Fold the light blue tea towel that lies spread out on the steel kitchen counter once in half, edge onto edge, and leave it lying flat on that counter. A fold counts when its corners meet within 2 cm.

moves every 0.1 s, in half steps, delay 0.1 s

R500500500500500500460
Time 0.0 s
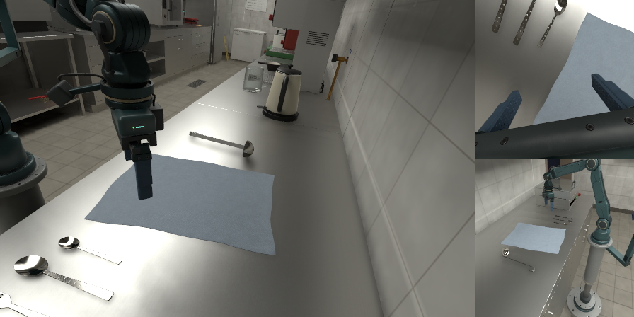C530 R468567344500600500450500586110

R497502510500504500460
R493506525500512500460
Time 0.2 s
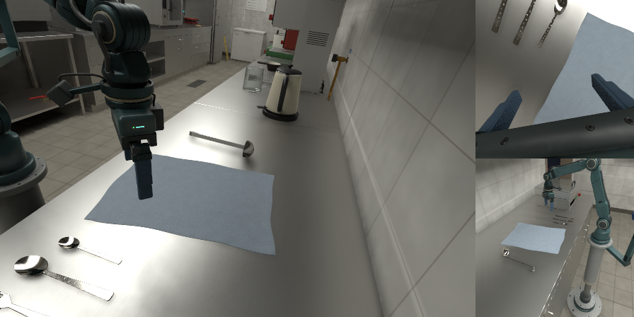C530 R468567344500600500450500586110

R486510545500522500500
R480514562500530500460
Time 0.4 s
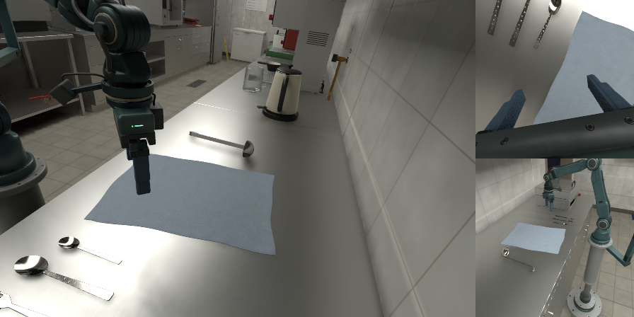C530 R467567348500600500454500589087

R477516572500536500460
R477518574500538500460
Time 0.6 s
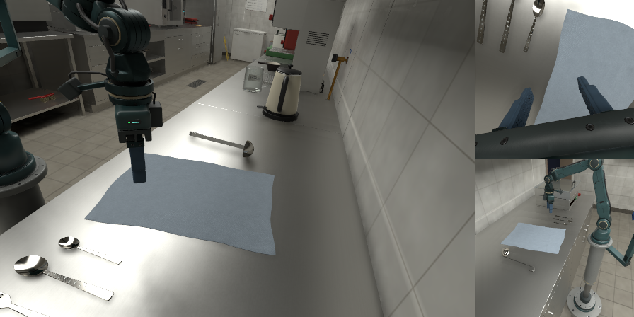C530 R465569354500600500465500594066

R479518574500536500500
R479516574502536500500
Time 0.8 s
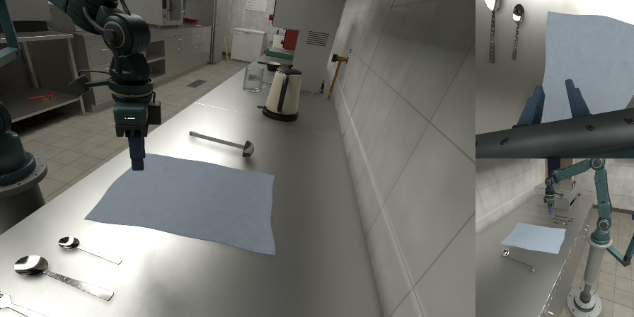C530 R462571362500600499478501598030

R479516574502536500500
R477516574500536500500
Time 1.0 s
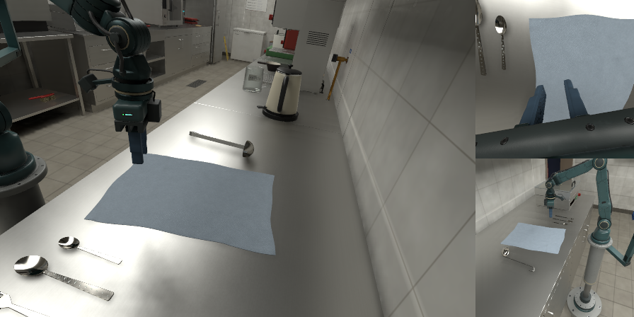C530 R460572369500600500490500600030

R477518574500536500500
R477518574502538500500
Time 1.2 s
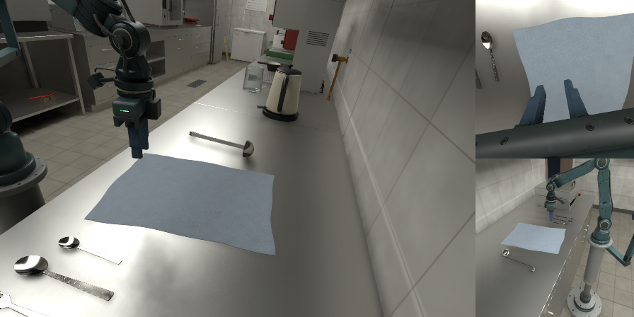C530 R458574377500600499503501600030

R479518574502538500500
R479516574500536500500
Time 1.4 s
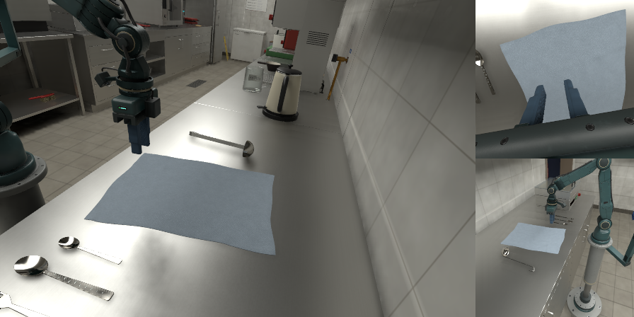C530 R455576384500600500516500599030

R477516574500536500500
R477518574500538500500
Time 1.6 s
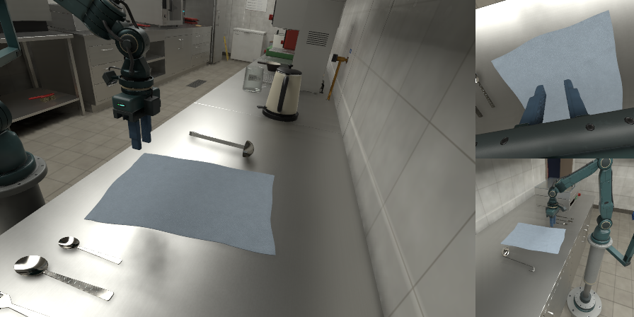C530 R453578392500600499528501596030

R477518574502538500500
R479520574502536500500
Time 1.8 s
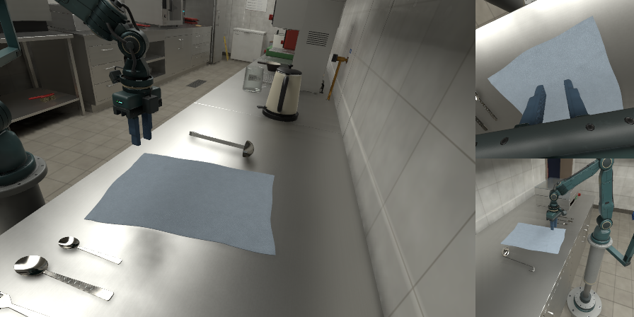C530 R451580399500600499541501591030

R479522572502536500500
R479526570500538500500
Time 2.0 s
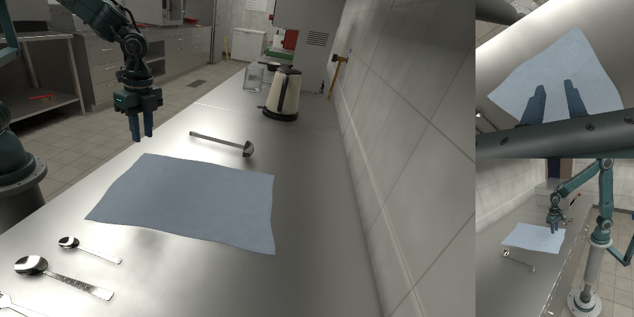C530 R448581407500600500552500586030

R479532568500538500500
R480540564500536500500
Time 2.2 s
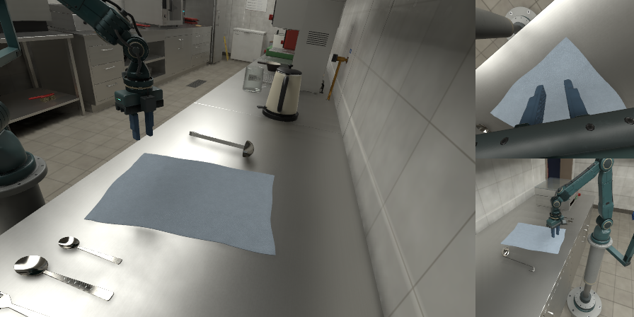C530 R446584414500600499563501578030

R483550554502532500500
R487558543502526500500
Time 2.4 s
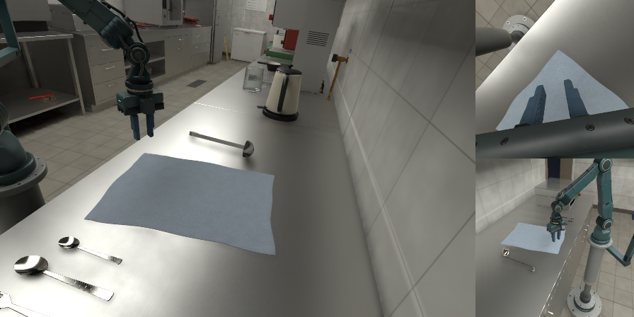C530 R444589420500600499572501569030

R493556527500516500500
R496550514
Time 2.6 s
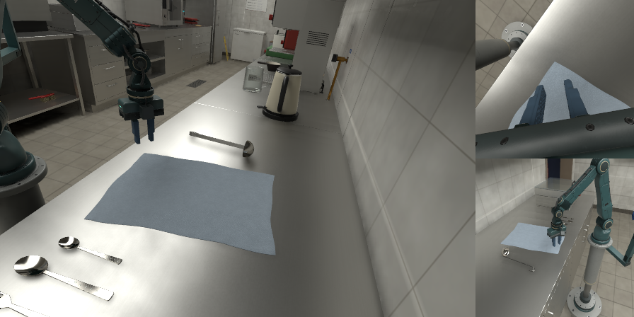C530 R443595424500600500577500563030

R498534504
hold
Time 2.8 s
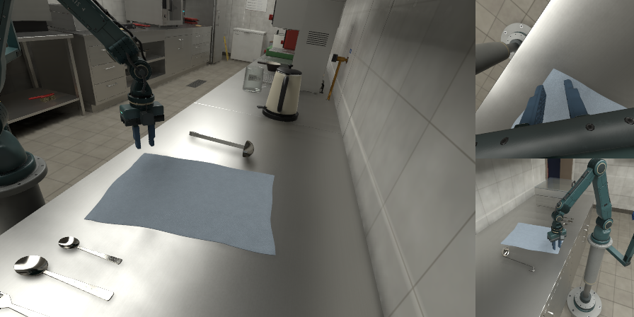C530 R442600425500600499578501562030

R500502500
hold
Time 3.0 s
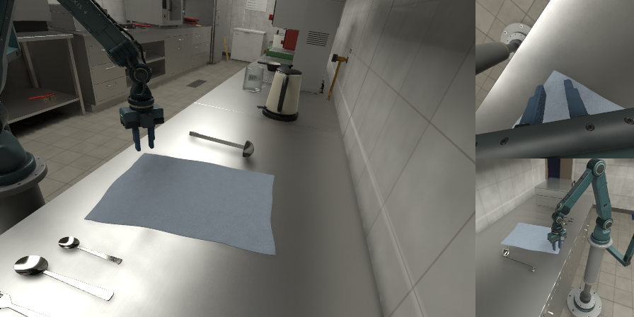C530 R442600425500600499578501562030

hold
R502500500
R502504500502500498500
R502510500
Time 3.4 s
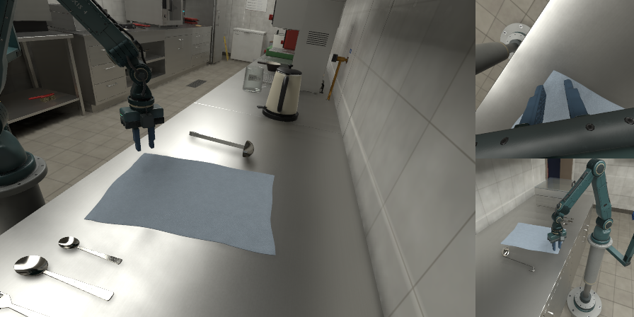C530 R443601425500600500578500562030

R502512500
R502512502
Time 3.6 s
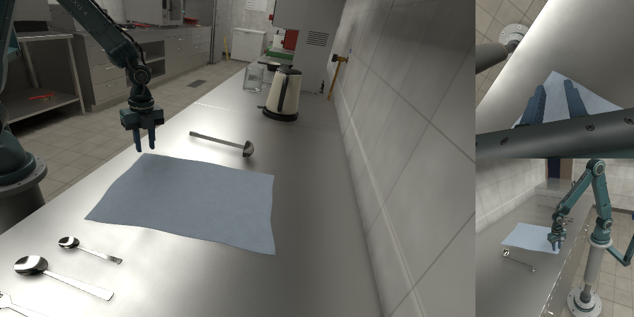C530 R443602425501600501578499562030

R502512502
R502512502
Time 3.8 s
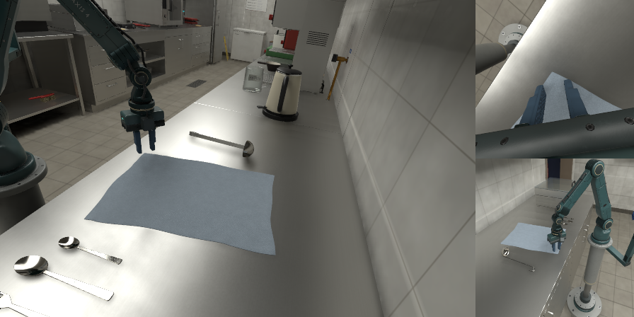C530 R443603425500600501578499562030

R502512500
R502512498
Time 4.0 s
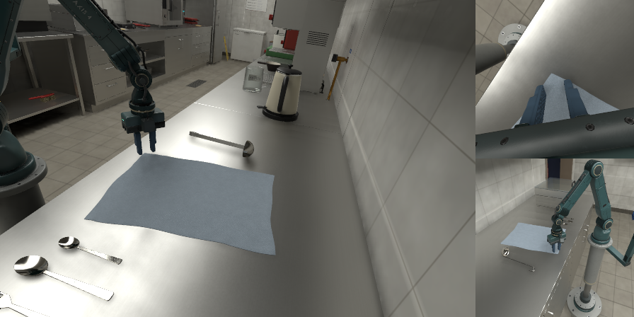C530 R443604426500600500578499562030

R502512496
R501512496
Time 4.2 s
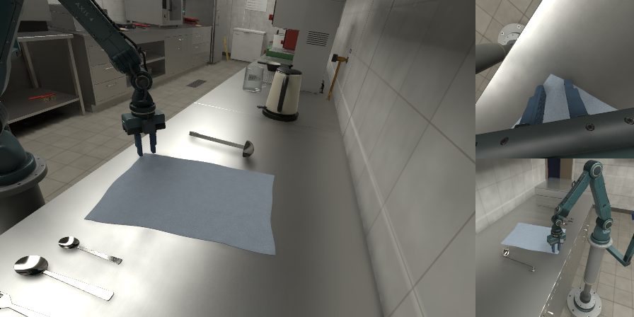C530 R443605425500600500578499562030

R501512496
R500512498
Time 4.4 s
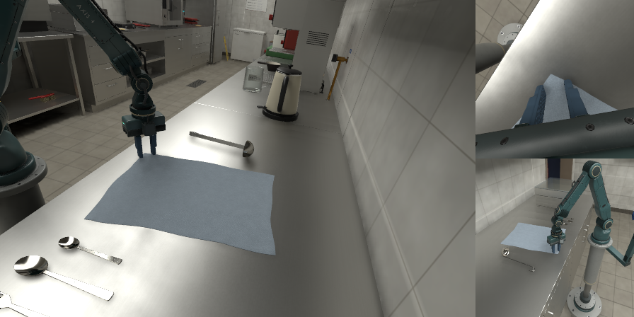C530 R443607425500600500578499562030

R502512498
R500500500
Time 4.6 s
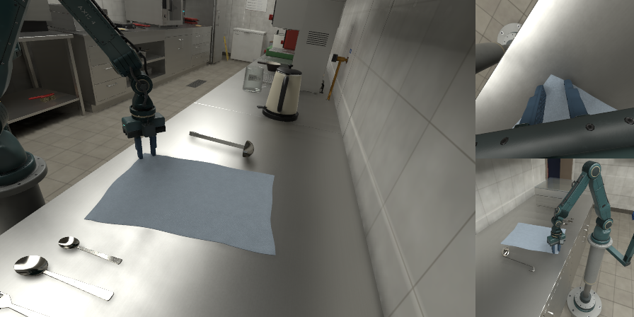C530 R444607425500600500578499562030

hold
hold
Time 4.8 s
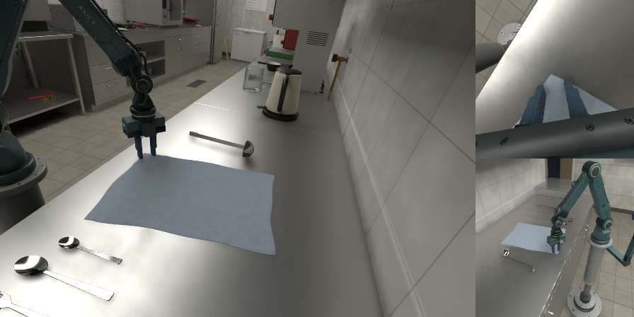C530 R444607425500600500578500562030

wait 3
R500502500
R500504500500500502500
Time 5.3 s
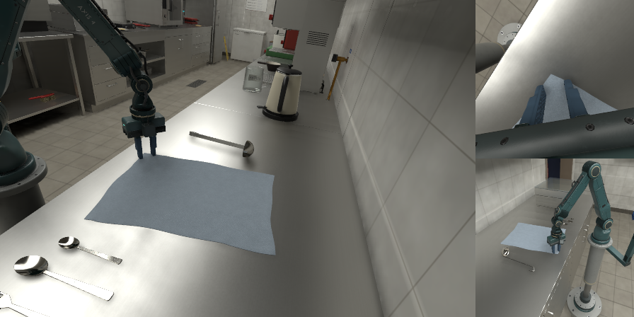C530 R444607425500600500578499562030

hold
R500504500500502500490
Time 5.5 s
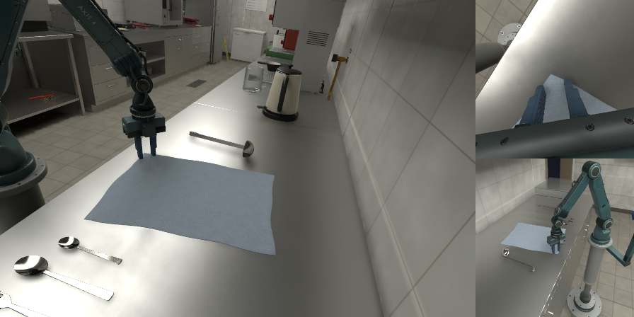C530 R444607425500600500578500562030

hold
R500504500500502500490
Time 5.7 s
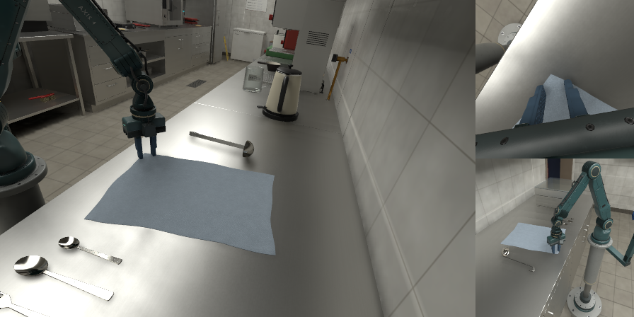C530 R444607425500600500579500562030

hold
R500504500500502500490
